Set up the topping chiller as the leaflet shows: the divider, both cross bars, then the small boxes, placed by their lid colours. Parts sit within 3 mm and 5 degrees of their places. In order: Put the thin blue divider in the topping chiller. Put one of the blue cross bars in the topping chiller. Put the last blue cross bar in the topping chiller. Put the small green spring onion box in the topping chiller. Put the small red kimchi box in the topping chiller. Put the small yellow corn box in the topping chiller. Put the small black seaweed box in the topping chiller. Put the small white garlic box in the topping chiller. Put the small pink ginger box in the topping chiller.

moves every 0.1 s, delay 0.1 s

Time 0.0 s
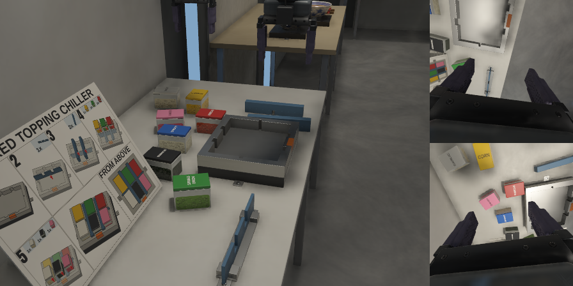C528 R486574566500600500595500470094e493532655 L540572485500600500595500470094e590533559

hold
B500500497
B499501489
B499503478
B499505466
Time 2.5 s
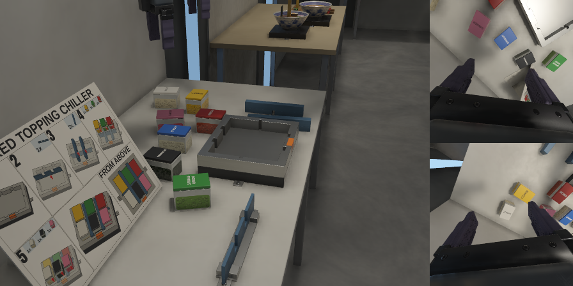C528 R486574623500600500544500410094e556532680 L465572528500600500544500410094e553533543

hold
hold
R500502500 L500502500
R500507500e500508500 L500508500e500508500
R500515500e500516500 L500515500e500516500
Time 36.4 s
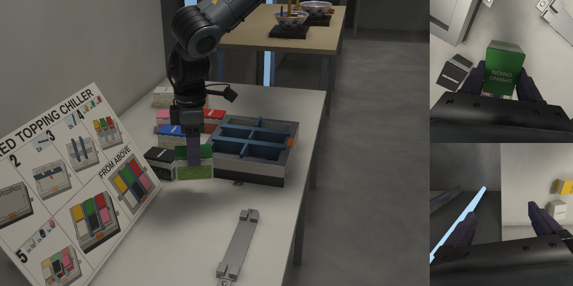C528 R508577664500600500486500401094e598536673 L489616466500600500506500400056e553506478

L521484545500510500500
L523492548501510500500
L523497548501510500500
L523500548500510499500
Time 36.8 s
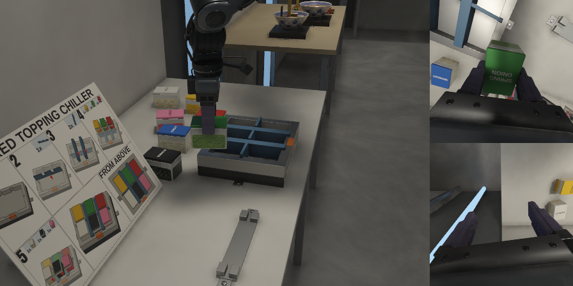C528 R508577664500600500486500401094e598536673 L499610486500600500491500400056e564502477

L522501548500510500500
L521502546501510500500
L520504541501509500500
L514506531500507500500
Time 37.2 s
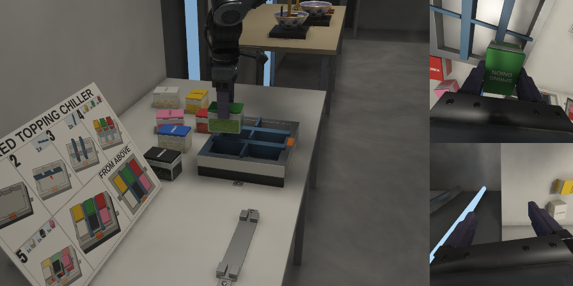C528 R509577665500600500486500401094e598536673 L509611506500600500476500403056e570504480

L510506521500504500500
L505504511501502500500
hold
hold
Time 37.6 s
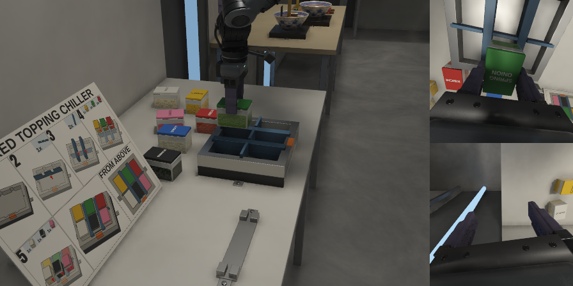C528 R509577665500600500486500401094e598536673 L513613514500600500470500404056e571506482

hold
L500507500
L500514499
L500517500499500501500
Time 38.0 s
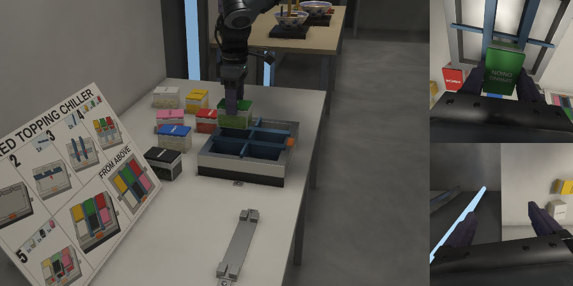C528 R508577664500600500486500401094e598536673 L513615514500600500470500405056e571506482

L500516500
L501517500500500500500
L500518500
L500517500
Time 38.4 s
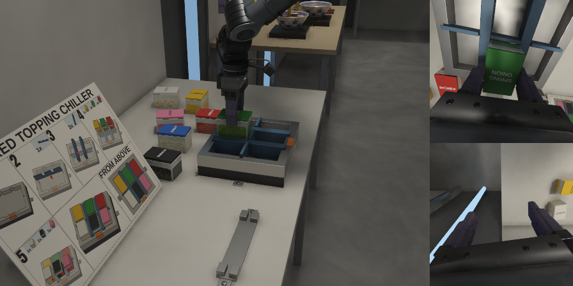C528 R509577665500600500486500401094e598536673 L513622514500600500470500405056e571510485

L500516500
L500512500
L500508500500500500515
L500504500500500500510
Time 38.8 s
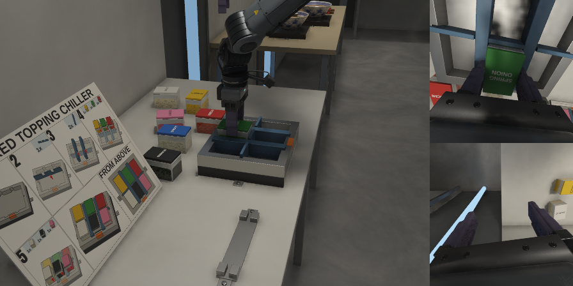C528 R509577665500600500486500401094e598536673 L513630514500600500470500405056e569514488

hold
hold
hold
hold
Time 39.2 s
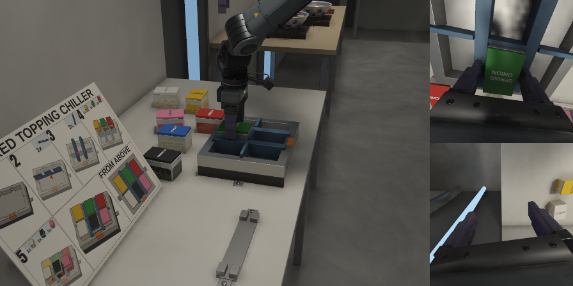C528 R508577665500600500486500401094e598536673 L513631514500600500470500405066e569514488

hold
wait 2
L500488500
L499476502500500500512
L494473514
